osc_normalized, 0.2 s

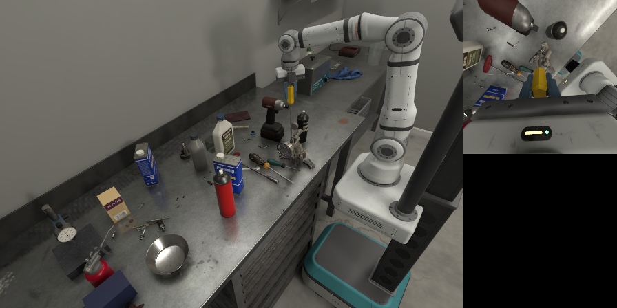R 472 60 316, -7 -2 -100, -74 -67 6, 25. Base. Camera -59 950 853, 56 -53 -64, -74 -67 -10

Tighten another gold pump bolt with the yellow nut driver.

[-0.011, 0.000, 0.001, 0.000, -0.009, 0.001, 0.73, 0.000, 0.000, 0.000]
